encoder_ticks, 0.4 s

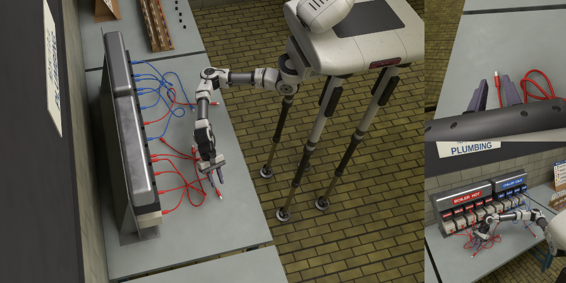R joints 31 79 -86 108 -80 63 -34, 652 321 79, -15 61 -78, 97 26 2, 30. Torso joints 663. Base. Camera 936 1148 1640, -17 -55 -82, -97 25 3
2403,2942,1067,3272,1136,2762,1666,30,663,0,0,2048

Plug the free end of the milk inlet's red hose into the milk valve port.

2404,2923,1045,3261,1122,2752,1644,30,663,0,0,2048
